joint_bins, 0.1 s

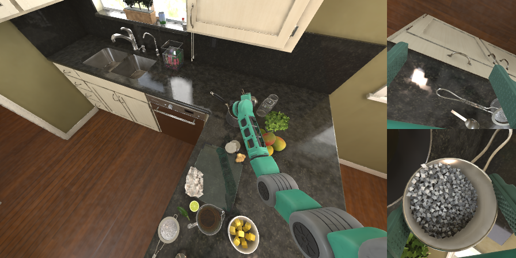R joints 31 13 18 64 119 62 -84, 518 -700 1080, 27 -81 -53, 64 -26 72, 87. L joints 35 -48 65 94 124 143 -52, 274 424 1103, 2 0 -100, 63 -78 1, 104. Torso joints 593. Base. Head -37 58. Camera 255 -41 1721, 42 -32 -85, -60 -80 0

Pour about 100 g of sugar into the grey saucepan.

126 129 126 126 117 127 134 147 128 128 128 128 128 128 128 255 128 128 128 128 128 128
